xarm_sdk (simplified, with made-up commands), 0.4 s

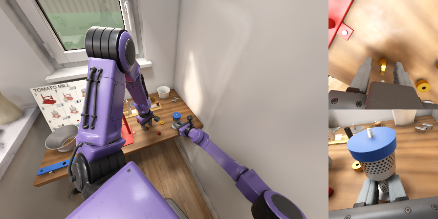R 505 320 35, 21 90 -37, 97 -22 0, 22. L 351 442 30, 0 0 -100, 100 4 0, 45. Head 43 44. Camera 110 57 624, 52 49 -70, 69 -73 0
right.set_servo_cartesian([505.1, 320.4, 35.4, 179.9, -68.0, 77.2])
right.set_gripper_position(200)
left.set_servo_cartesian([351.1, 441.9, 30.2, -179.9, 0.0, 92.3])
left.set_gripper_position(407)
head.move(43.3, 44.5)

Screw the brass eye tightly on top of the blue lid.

right.set_servo_cartesian([504.3, 319.8, 35.2, 180.0, -68.1, 77.1])
right.set_gripper_position(601)
left.set_servo_cartesian([351.1, 441.8, 29.9, -179.9, 0.0, 92.3])
left.set_gripper_position(7)
